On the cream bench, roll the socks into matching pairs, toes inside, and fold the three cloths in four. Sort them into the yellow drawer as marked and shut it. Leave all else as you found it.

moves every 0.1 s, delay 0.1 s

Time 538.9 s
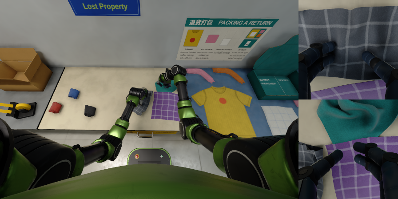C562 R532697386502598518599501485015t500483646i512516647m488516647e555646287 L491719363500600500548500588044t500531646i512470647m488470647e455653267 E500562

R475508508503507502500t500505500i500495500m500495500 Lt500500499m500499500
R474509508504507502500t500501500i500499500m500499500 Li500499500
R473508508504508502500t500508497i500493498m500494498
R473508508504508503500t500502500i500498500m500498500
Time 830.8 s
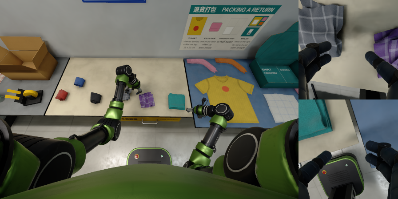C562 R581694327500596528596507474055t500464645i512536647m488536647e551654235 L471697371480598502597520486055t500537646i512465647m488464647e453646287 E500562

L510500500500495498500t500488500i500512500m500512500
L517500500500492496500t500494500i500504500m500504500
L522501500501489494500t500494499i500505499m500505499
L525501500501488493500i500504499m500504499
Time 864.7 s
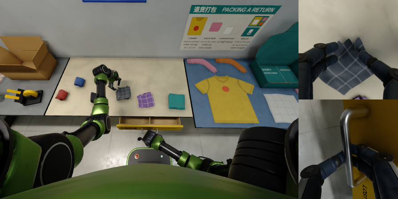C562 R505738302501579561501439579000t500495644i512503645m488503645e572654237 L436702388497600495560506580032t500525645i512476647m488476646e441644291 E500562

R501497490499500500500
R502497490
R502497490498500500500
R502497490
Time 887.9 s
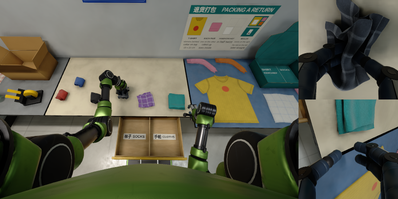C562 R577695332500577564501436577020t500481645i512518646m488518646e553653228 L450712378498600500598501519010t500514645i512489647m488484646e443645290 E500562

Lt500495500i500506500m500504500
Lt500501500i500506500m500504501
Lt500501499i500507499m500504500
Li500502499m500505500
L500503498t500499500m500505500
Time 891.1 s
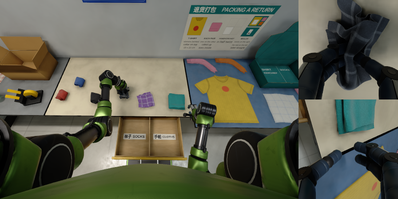C562 R577695332500577564501436577020t500481645i512518646m488518646e553653228 L450712378499600500598501519001t500514645i512495646m488496646e443645290 E500562

hold
hold
Lt500486494
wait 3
L499504498
hold
hold
L500502498
L500500498
L500497498
L499494498
L500491499
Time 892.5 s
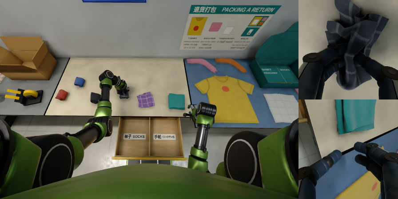C562 R577695332501577564501436577020t500481645i512518646m488518646e553653227 L450711378499600500598501519001t500514645i512495646m488496646e443645289 E500562

L500489499
L500488499
L500487499
L500487499
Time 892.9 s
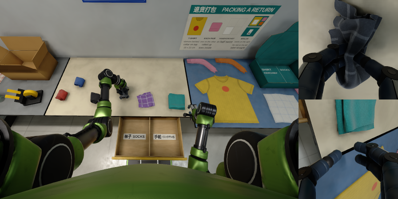C562 R577695332501577564501436577020t500481645i512518646m488518646e553653227 L450708378498600500598501520001t500514645i512495646m488496646e443646288 E500562

L500487499
L500489499
L500491499
L500494499
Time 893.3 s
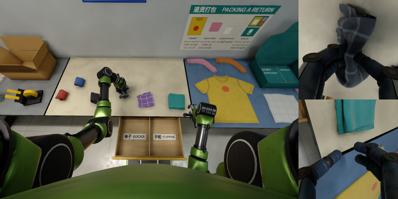C562 R577695332501577564501436577020t500481645i512518646m488518646e553653227 L450704378498600500598501520001t500514645i512495646m488496646e443646288 E500562

hold
hold
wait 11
L501498499
L505496495
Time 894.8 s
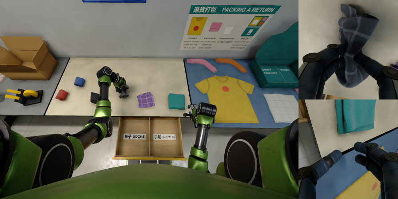C562 R577695332501577564501436577020t500481645i512518646m488518646e553653227 L450703378498600500598502520001t500514645i512495646m488496646e443646288 E500562

L510493490
L518490483
L524487478
L528487475
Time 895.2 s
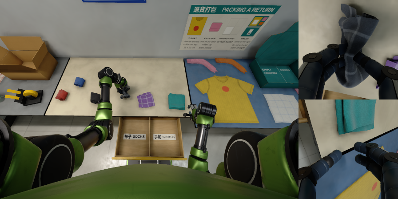C562 R577695332501577564501436577020t500481645i512518646m488518646e553653227 L454700374498600500598502520001t500514645i512495646m488496646e444647285 E500562

L529490473500501500500
L529494471
L529498470500502499500
L528500470501503499500
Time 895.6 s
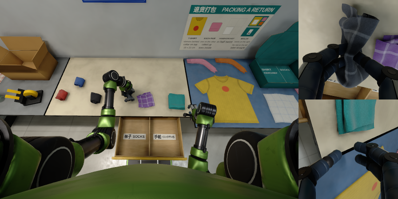C562 R577695332501577564501436577020t500481645i512518646m488518646e553653227 L464697365498600500598502519001t500514645i512495646m488496646e447651277 E500562

L529501470501503500500
L529501470501503500500
L529501471500503500500
L528501471
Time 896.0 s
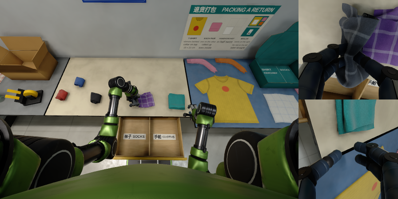C562 R577695332501577564501436577020t500481645i512518646m488518646e553653227 L474698354498600502599502515001t500514645i512495646m488496646e449653267 E500562

L528501470500503500500
L528501470
L528501470501503499500
L528502470501503499500
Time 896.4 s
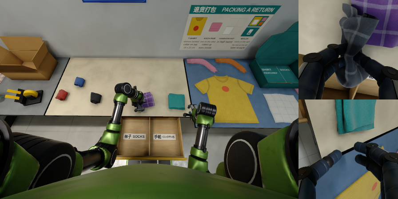C562 R577695332501577564501436577020t500481645i512518646m488518646e553653227 L484698344498600502599502512001t500514645i512495646m488496646e450655259 E500562

L528502470501503499500
L529501470500503500500
L529501470500503500500
L529501470
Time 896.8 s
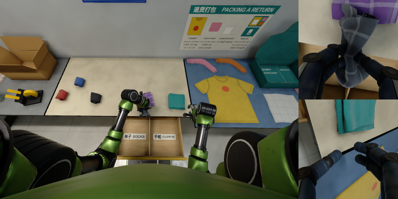C562 R577695332501577564501436577020t500481645i512518646m488518646e553653228 L494699334498600503600502508001t500514645i512495646m488496646e449655251 E500562

L528501470501503499500
L528501471501503499500
L528501470501503499500
L528501470500503500500
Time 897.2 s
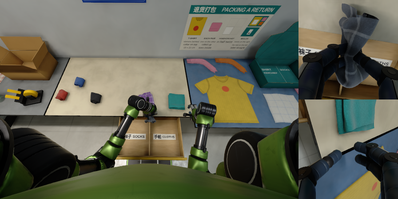C562 R577695332500577564501436577020t500481645i512518646m488518646e553653228 L505699324498600504600501505001t500514645i512495646m488496646e447655246 E500562

L528502470500503500500
L528503471
L528505472501502499500
L527512475501502499500
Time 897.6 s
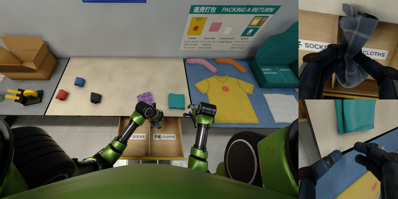C562 R577695332500577564501436577020t500481645i512518646m488518646e553653228 L515700314498600504600502502001t500514645i512495646m488496646e445655244 E500562

L525520479
L522528484
L519531488
L514528492
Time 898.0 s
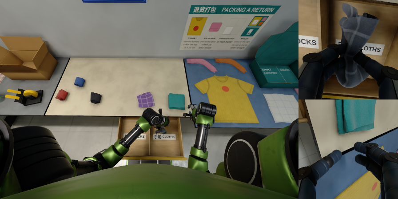C562 R577695332500577564501436577020t500481645i512518646m488518646e553653228 L523708307498600505600502500001t500514645i512495646m488496646e444655244 E500562

L511522494
L506513496
hold
hold
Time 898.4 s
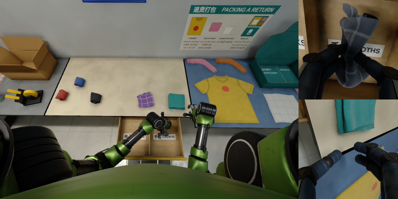C562 R577695332500577564501436577020t500481645i512518646m488518646e552653228 L527715305498600505600502500001t500514645i512495646m488496646e445655245 E500562

hold
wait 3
L495510499
L490521499
L487530498
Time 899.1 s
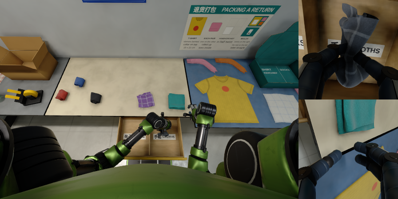C562 R577695332500577564501436577020t500481645i512518646m488518646e552653228 L527716305499600505600501500001t500514645i512495646m488496646e445655245 E500562

L488531498
L491528498
L494524499
L499519499
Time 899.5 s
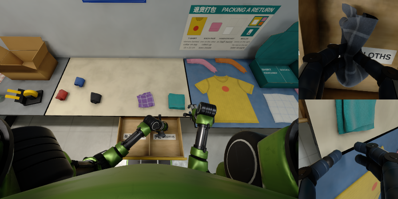C562 R577695332500577564501436577020t500481645i512518646m488518646e553653228 L523727305499600505600501500001t500514645i512495646m488496646e444655244 E500562

L504515499
L508512499
L510510500
L511508500
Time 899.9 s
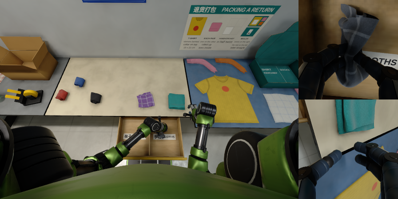C562 R577695332500577564501436577020t500481645i512518646m488518646e553653228 L524733304499600505600501500001t500514645i512495646m488496646e445655245 E500562

L511507500
L511508499
L510507499
L507507499
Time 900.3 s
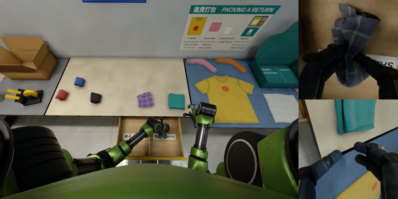C562 R577695332500577564501436577020t500481645i512518646m488518646e553653228 L528736305499600505600501500001t500514645i512495646m488496646e448655248 E500562

L503507499
L499507499
L496507499
L495506500
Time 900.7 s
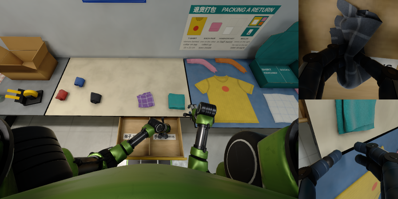C562 R577695332500577564501436577020t500481645i512518646m488518646e552653228 L529739305499600505600501500001t500514645i512495646m488496646e450655249 E500562

L495505500
L496505499
L497504499
hold
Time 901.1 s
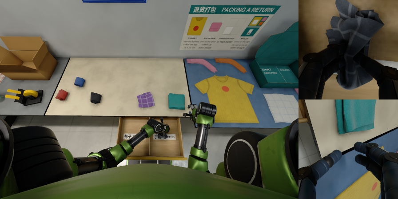C562 R577695332500577564501436577020t500481645i512518646m488518646e552653228 L528741305499600505600501500001t500514645i512495646m488496646e449655249 E500562

hold
hold
hold
hold
L500501500
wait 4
L499501500
hold
hold
hold
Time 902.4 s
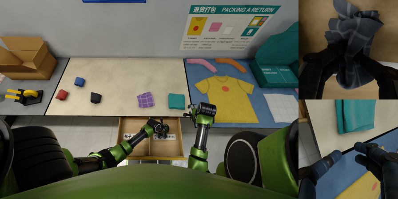C562 R577695332500577564501436577020t500481645i512518646m488518646e552653228 L527741305499600505600501500001t500514645i512495646m488496646e450655249 E500562

hold
Lt500490495i500507496m500506496
Lt500505500i500490500m500488501
Lt500523501i500475501m500471502
L500501499t500529501i500469501m500466501
Lt500529500i500471500m500464500
Li500476498m500469498
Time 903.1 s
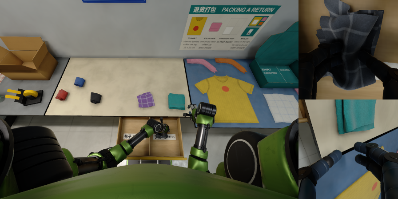C562 R577695332500577564501436577020t500481645i512518646m488518646e552653228 L528741305499600505600501500035t500530646i512477647m488479646e450655249 E500562

Lt500505500i500482498m500476498
Li500487498m500483498
hold
L499501499t500496500i500504501m500505501
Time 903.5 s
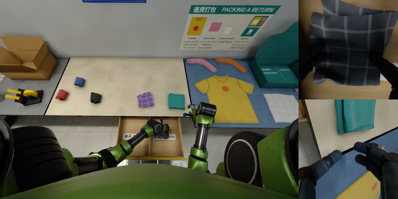C562 R577695332500577564501436577020t500481645i512518646m488518646e553653228 L528742305499600505600501500075t500543645i512453645m488448645e450655249 E500562

L498501499t500490499i500513501m500515502
Lt500484498i500518500m500521501
L498501499t500484498i500515500m500517500
L498501500t500490499i500510500m500512500
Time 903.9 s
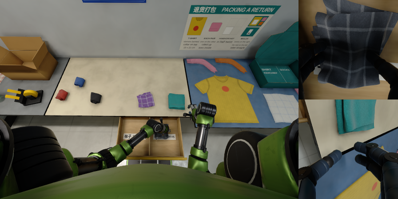C562 R577695332500577564501436577020t500481645i512518646m488518646e552653228 L527742305499600505600501500059t500535644i512460646m488457646e449655249 E500562

L498501500i500507500m500508500
Lt500499501
L498501499
Lm500502501
